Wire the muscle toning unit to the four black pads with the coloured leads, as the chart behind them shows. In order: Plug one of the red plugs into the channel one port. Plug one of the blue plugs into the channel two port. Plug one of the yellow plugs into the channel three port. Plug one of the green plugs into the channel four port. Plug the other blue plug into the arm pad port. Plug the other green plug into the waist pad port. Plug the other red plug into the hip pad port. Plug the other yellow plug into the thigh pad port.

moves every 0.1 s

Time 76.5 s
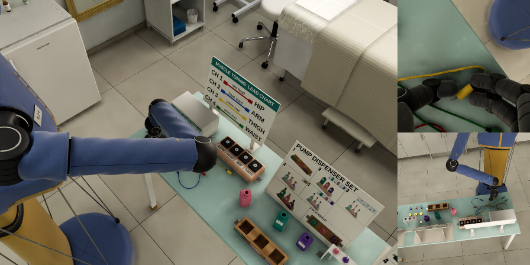C553 R451875503500600502400500501015t500481659i515518660m485518660e502742418

Ri500499500
hold
hold
hold
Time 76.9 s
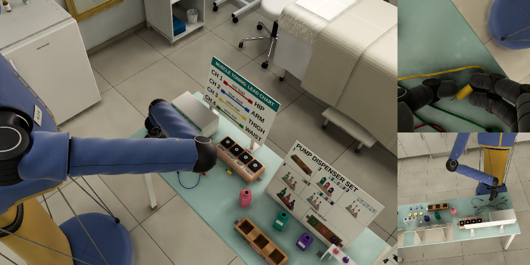C553 R451875503500600502400500501014t500481659i515517660m485518660e502742418

R499491500t500497500i500504501m500503500
R499484500
R498483497500505500500i500504500
R495487493500510500500i500501500
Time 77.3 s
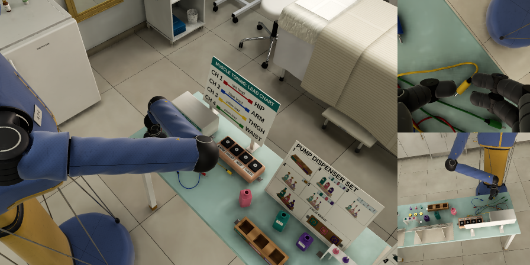C553 R451870502500600503400500506020t500478659i515521660m485521660e503739417

R494492489500513499500
R493496489500514499500
R495503495500512500500
R498507501499508500500
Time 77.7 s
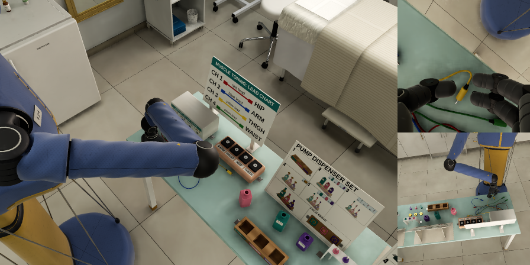C553 R450870499501600503403500524020t500478658i515521660m485521660e503741413

R499506503
Re500499502
hold
hold
